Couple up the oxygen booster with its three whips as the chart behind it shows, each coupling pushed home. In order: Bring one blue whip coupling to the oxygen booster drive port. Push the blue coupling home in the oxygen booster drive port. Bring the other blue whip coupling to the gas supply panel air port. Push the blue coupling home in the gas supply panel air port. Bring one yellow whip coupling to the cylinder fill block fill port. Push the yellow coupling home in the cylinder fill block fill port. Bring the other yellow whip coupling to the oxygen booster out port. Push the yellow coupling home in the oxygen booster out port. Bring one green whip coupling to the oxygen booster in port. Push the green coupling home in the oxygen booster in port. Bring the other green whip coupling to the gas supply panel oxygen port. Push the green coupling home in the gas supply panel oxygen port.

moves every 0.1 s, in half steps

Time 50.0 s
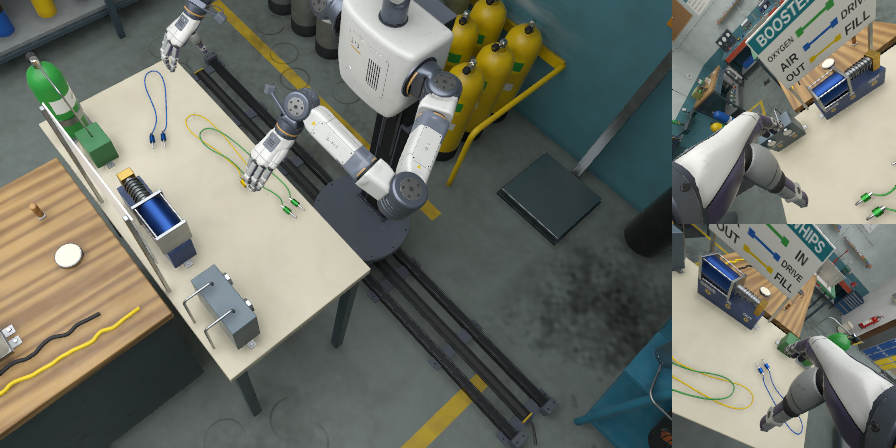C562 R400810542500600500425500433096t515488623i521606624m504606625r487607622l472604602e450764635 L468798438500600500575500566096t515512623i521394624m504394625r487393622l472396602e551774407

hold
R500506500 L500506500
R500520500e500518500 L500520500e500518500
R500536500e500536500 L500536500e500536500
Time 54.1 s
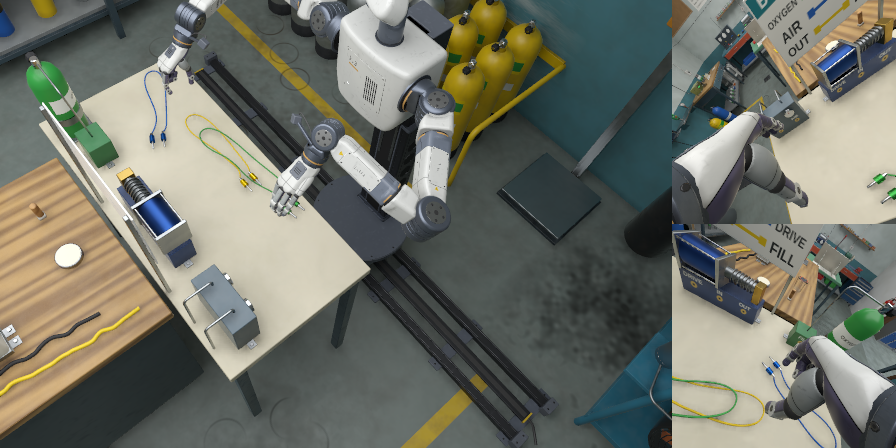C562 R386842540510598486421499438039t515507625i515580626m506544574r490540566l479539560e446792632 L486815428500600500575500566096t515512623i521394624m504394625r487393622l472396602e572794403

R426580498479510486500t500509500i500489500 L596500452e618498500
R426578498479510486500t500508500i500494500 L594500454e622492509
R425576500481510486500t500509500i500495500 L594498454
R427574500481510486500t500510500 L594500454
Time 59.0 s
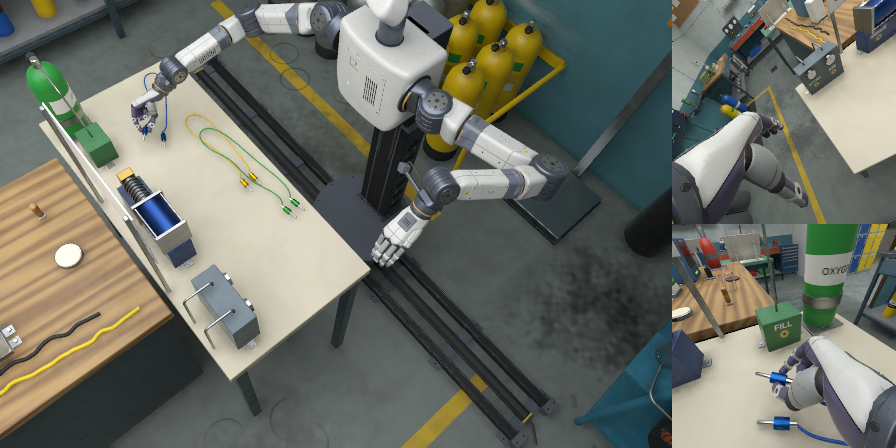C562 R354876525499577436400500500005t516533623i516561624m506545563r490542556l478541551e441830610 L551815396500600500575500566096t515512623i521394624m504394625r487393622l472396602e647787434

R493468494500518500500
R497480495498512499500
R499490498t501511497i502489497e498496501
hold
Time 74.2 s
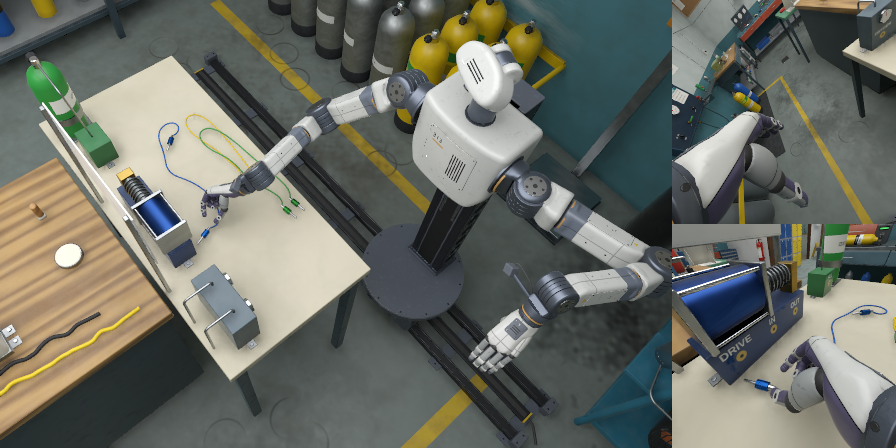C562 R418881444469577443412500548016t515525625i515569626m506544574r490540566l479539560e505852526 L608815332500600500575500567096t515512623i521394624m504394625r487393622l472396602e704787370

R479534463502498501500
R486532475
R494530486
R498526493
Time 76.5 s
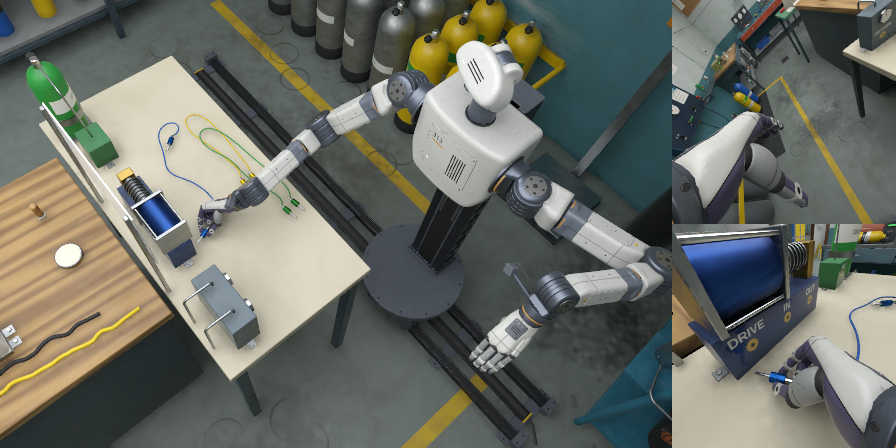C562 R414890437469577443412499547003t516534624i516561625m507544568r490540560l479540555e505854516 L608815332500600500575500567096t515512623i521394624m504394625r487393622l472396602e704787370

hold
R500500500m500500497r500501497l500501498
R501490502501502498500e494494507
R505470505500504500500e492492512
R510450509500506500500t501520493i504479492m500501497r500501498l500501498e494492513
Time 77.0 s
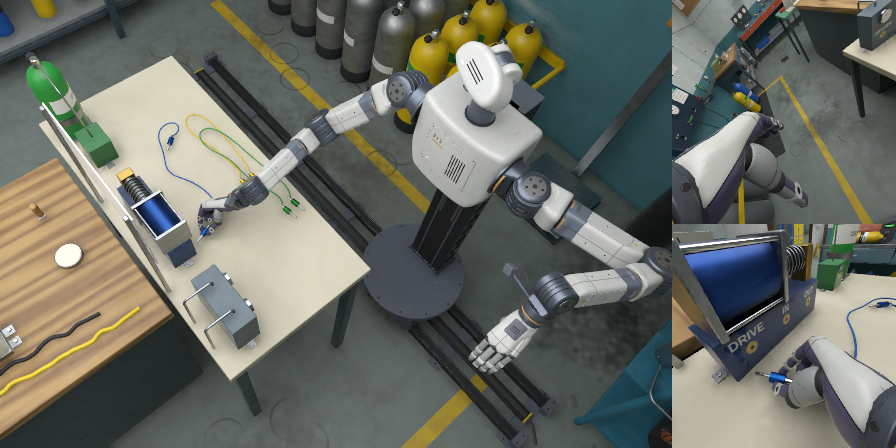C562 R415888437469577444412499548003t516534624i515560625m507544565r490541557l478541553e504853517 L608815332500600500575500567096t515512623i521394624m504394625r487393622l472396602e704787370

R517440513500512500500t500512496i502487496e499494512
R520436518500518500500t501514496i502485495r500501499e499496510
R521450523500522500500t502517494i502482493r499502500
R519470520500526500500t502520493i503479492
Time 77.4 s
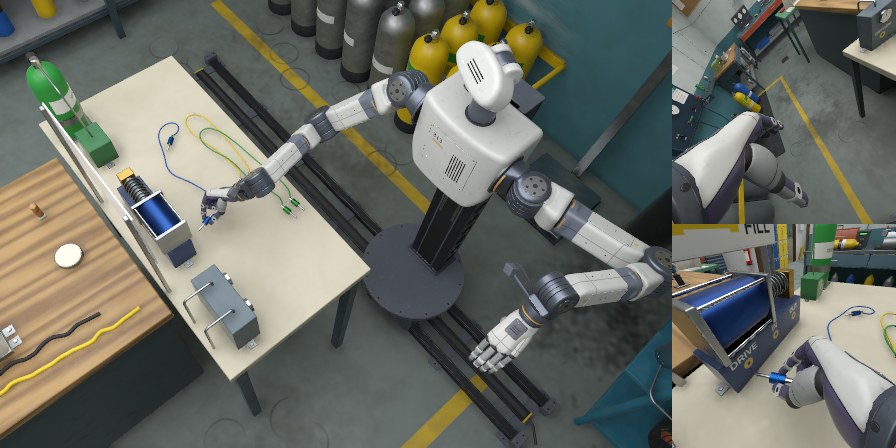C562 R419875441462577448419499559004t515534624i516561626m507545562r490542556l478542551e504853520 L608815332500600500575500567096t515512623i521394624m504394625r487393622l472396602e704787370

R513494514500528500500t503523491i504477490
R504512507500528500500t504525490i505475489
R498522499500522500500t503523491i504477490r500500499
R493526494500514500500t502515495i503485495
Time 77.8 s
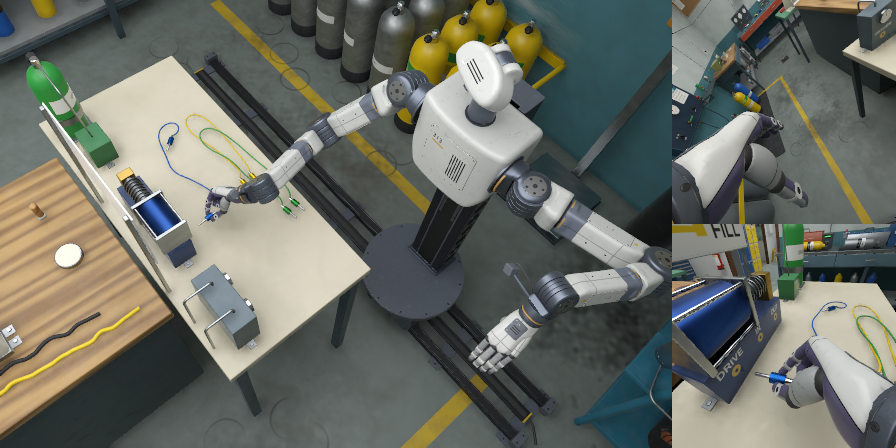C562 R420876444453577456432500573004t516534624i516560625m507545562r490543556l478542551e506855514 L608815332500600500575500567096t515512623i521394624m504394625r487393622l472396602e704787370

R491522493t501513496i502487496
R493516494500502500500
R495510496t502513496
hold
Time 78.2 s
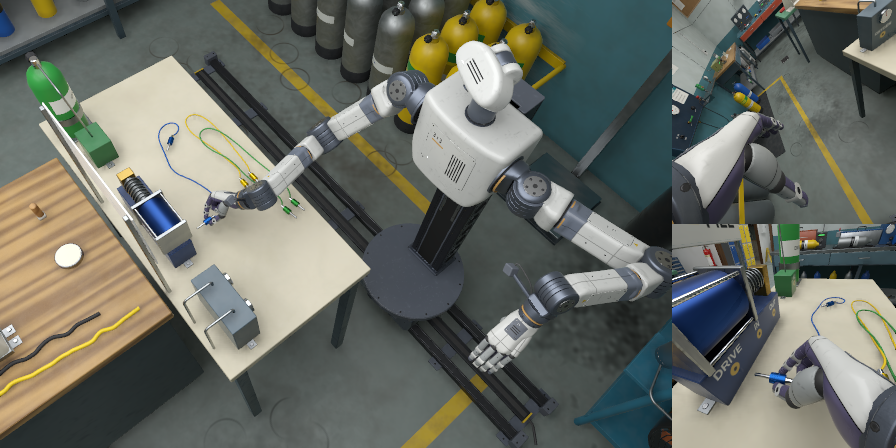C562 R418880443451577458434500575004t515534624i515561626m507545562r490543556l478542551e507856511 L608815332500600500575500567096t515512623i521394624m504394625r487393622l472396602e704787370

hold
hold
R489498488
R475498478
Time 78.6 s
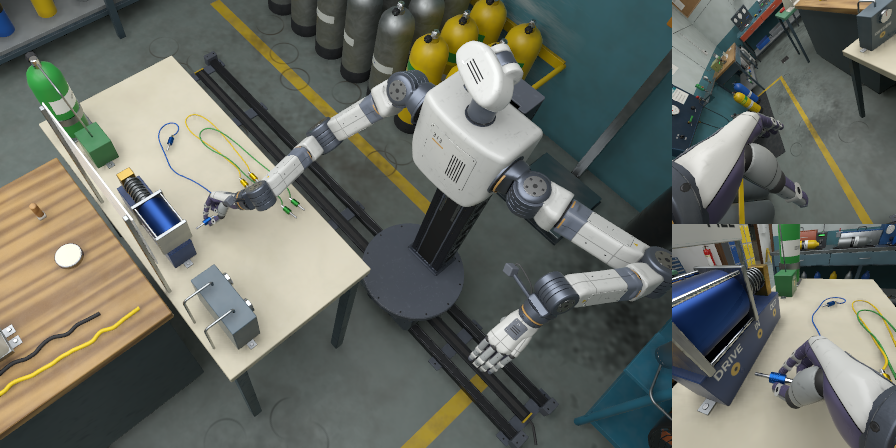C562 R417880442451576458434500575004t516534624i515561626m507545562r490543556l478542551e506856510 L608815332500600500575500567096t515512623i521394624m504394625r487393622l472396602e704787370

R473500478
R480502482
R490500491e491490489
R497498497
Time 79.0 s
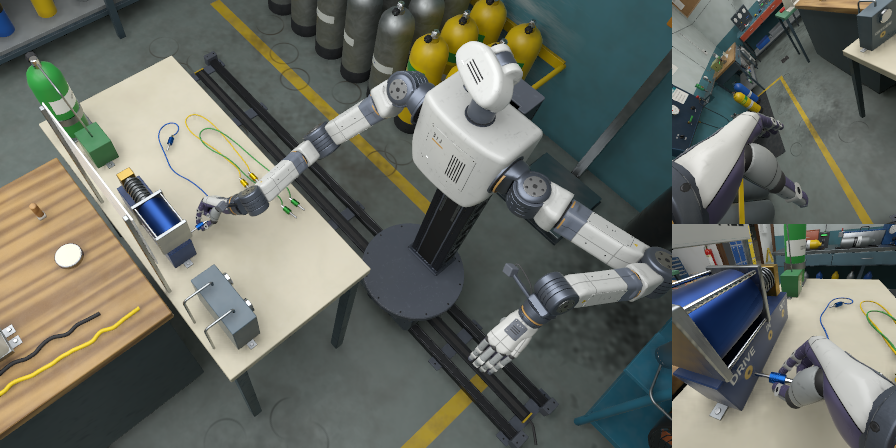C562 R413880438452577458434499575004t516534624i515561626m507545562r490543556l478542551e504853504 L608815331500600500575500567096t515512623i521394624m504394625r487393622l472396602e704787370

hold
hold
hold
R497502497
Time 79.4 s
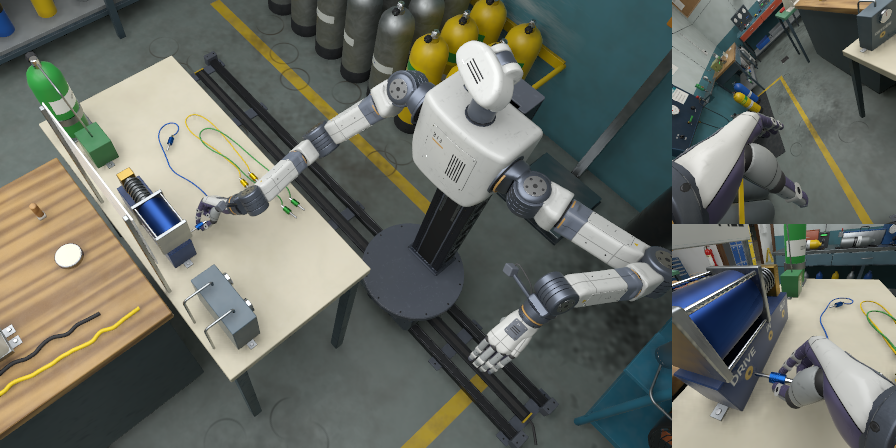C562 R412880438451577458434499575004t516534624i515561626m507545562r490543556l478542551e504853504 L608815332500600500575500567096t515512623i521394624m504394625r487393622l472396602e704787370

R493502494
R492500491
R493498490
R491500489
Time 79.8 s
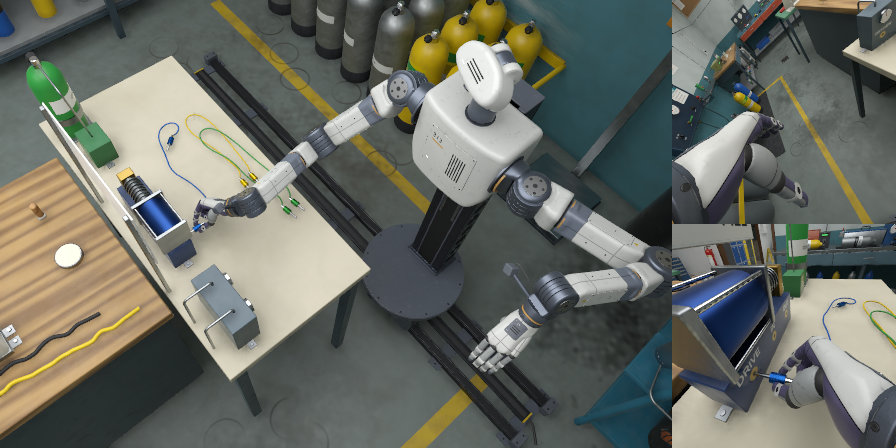C562 R411880436451577458434499575004t516534624i515561626m507545562r490543556l478542551e503852502 L608815332500600500575500567096t515512623i521394624m504394625r487393622l472396602e704787370

R492502491
R496500493
R498500493
hold
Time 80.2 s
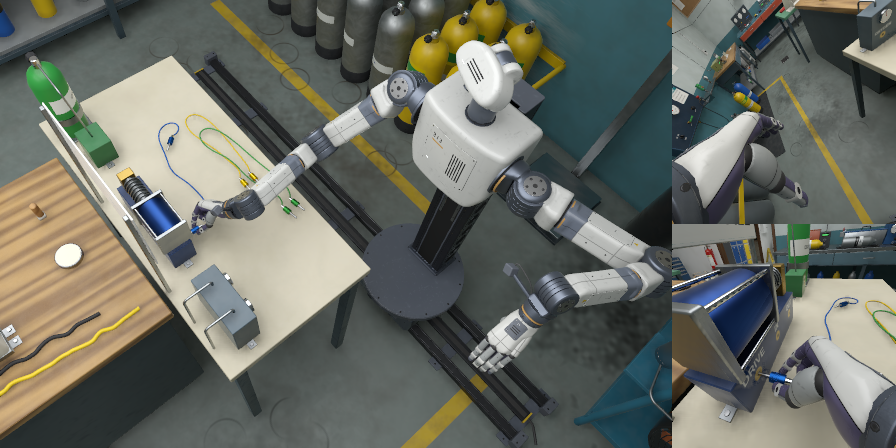C562 R410880434451577458434499575004t516534624i515561626m507545562r490543556l478542551e503852500 L608815332500600500575500567096t515512623i521394624m504394625r487393622l472396602e704787370

hold
hold
Rt502518494i503481493m500500501
R501500498t502519493i503480492
R497500495t503520493i504479492
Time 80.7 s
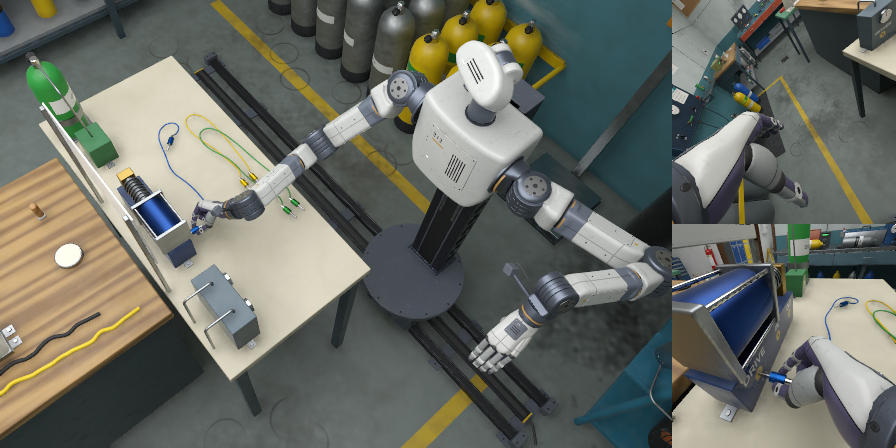C562 R410880434451577458434499575004t517534624i515561625m507545563r490543556l478542551e503852500 L608815332500600500575500567096t515512623i521394624m504394625r487393622l472396602e704787370

R494498492
R491500489
R488498484t503524491i504475490
R487498482t503528488i504471487
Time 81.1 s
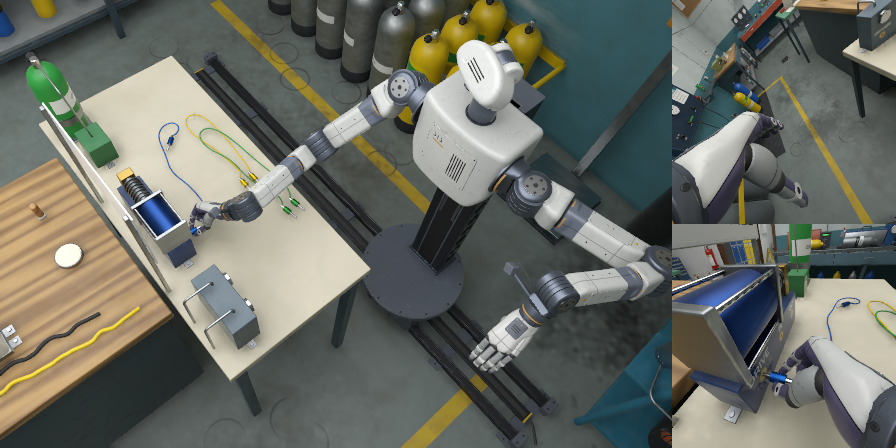C562 R408880433451577458434499575004t516534624i516561626m507545563r490543556l478542551e502851497 L609815332500600500575500567096t515512623i521394624m504394625r487393622l472396602e704787370

R488502484t504531485i506468484
Rt506534483i508464481
Rt507537480i509460477
Rt507538479i509459475
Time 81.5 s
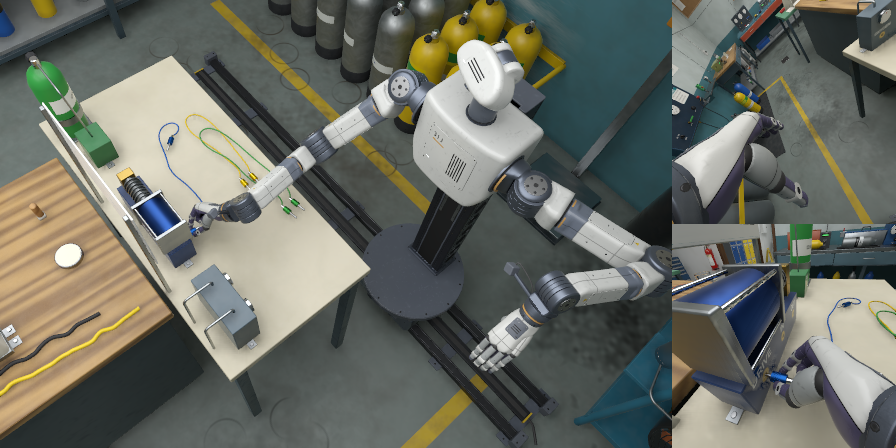C562 R408880432451577458434499575002t515536624i515561626m507545563r490543556l478542551e502850496 L609815332500600500575500567096t515512623i521394624m504394625r487393622l472396602e704787370

hold
hold
R497500495t505529486i507467484
R498500499t502510497i502488497
Rt500499500i500501500
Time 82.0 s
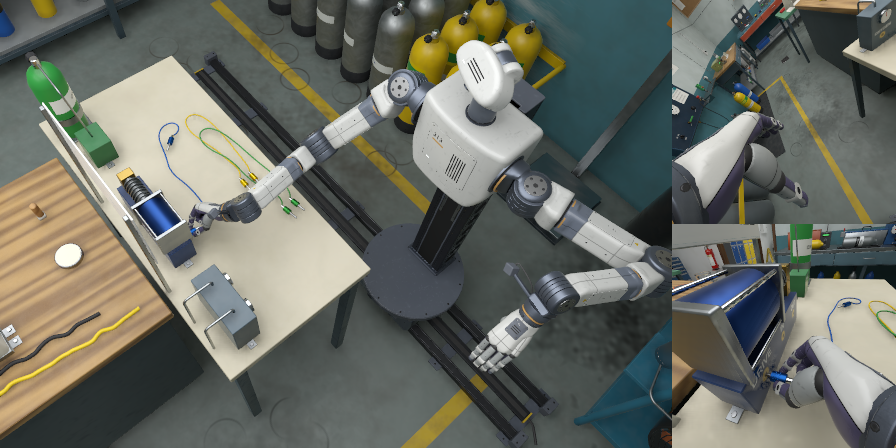C562 R408880432451577458434499575003t516536624i515562626m507545563r490543556l478542551e502850496 L608815332500600500575500567096t515512623i521394624m504394625r487393622l472396602e704787370

Rt500497500i500503500
Rt500494500i500505500r500500501
Rt500493500i500504499m500501503r500499502l500499501
Rm500499506r500498506l501498505
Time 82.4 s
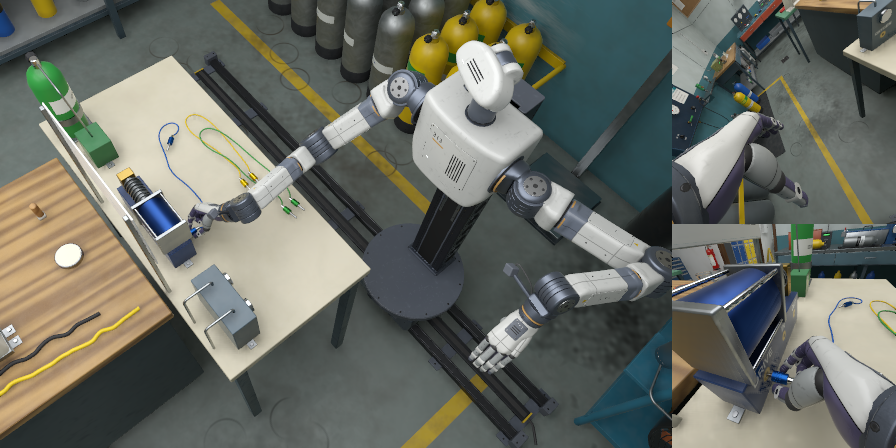C562 R407880431451577458434499575011t515530624i515567626m507545564r490542557l478541551e502850496 L608815332500600500575500567096t515512623i521394624m504394625r487393622l472396602e704787370

R501500502i500499500m500497506r500499504l500499504
R507500510m499499506r500499503l501499506
R512500516m499501504r500498504
R513502518501500498500t500500501m499501504l501499504
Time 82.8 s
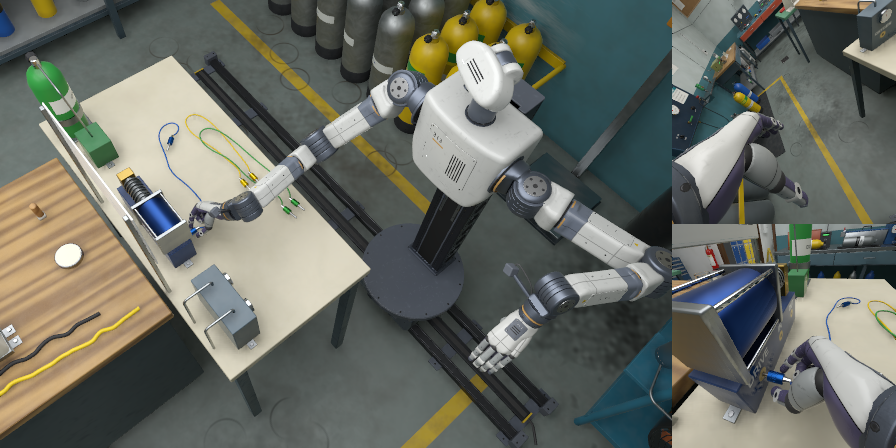C562 R409880433451577458434499575013t515527624i515567626m506544571r490540562l479539557e503851498 L608815332500600500575500567096t515512623i521394624m504394625r487393622l472396602e704787370

R512500516m500500502l500500502
R508500509m500500502r500500502
R503500503m500500501r500501501
Rm500500501r500501501
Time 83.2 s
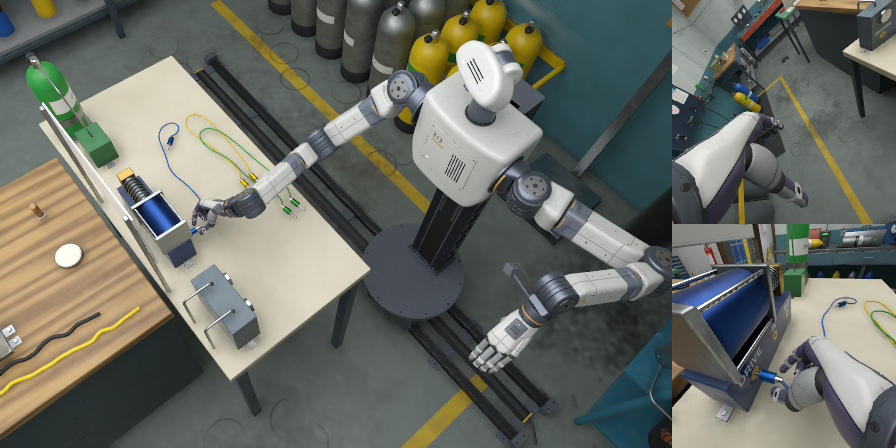C562 R411880435452577458434500575013t515527625i515566626m506544574r490539565l478539559e503852501 L608815332500600500575500567096t515512623i521394624m504394625r487393622l472396602e704787370

Rt500506500i500494500r500501501
hold
Rt500506500i501493500
Rt500506500i501493500
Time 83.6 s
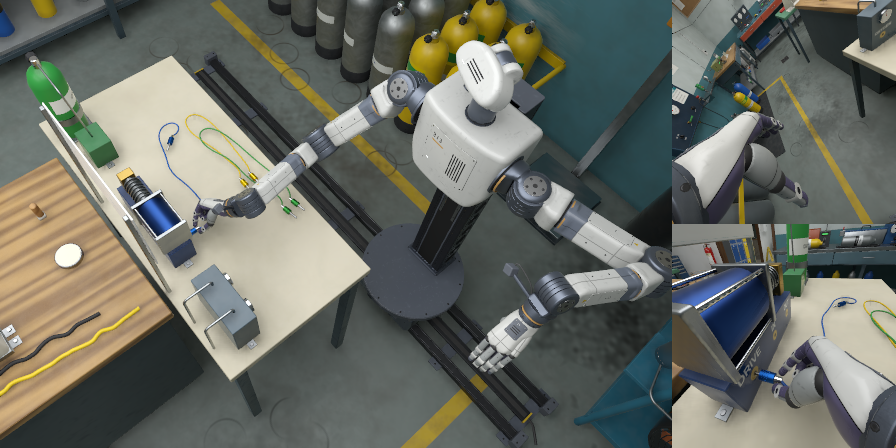C562 R411880436452577458434500575004t515533625i516561626m506544574r490540566l478539559e503852501 L608815332500600500575500567096t515512623i521394624m504394625r487393622l472396602e704787370

Rt500506500i501493500
Rt500506500i501493500
Rt500505498i501494498
Rt501515495i502484494m500500498r500500498l501500499
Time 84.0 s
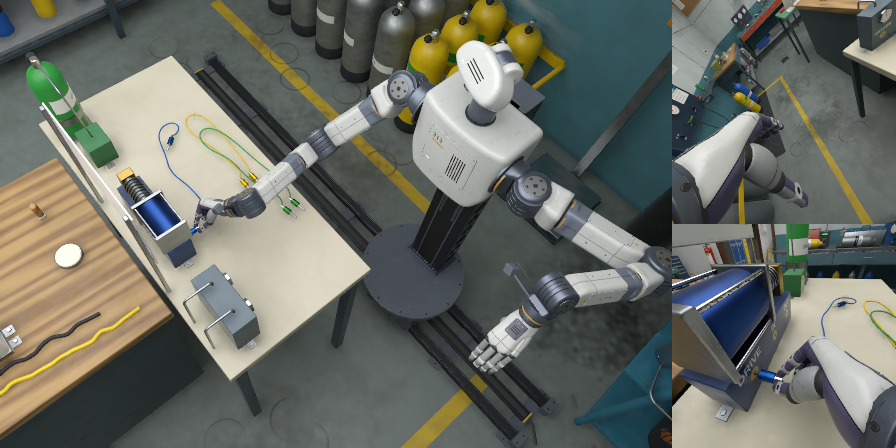C562 R411880436452577458434500575000t515535626i516557627m506544574r490540566l478539559e503852501 L608815332500600500575500567096t515512623i521394624m504394625r487393622l472396602e704787370

Rt502524491i504476490m500500497r500500497l501500497
Rt503526490i505474489m500500497
R499500498t503526490m500500497r500500497
R496500493m500500497r500500497l501500498
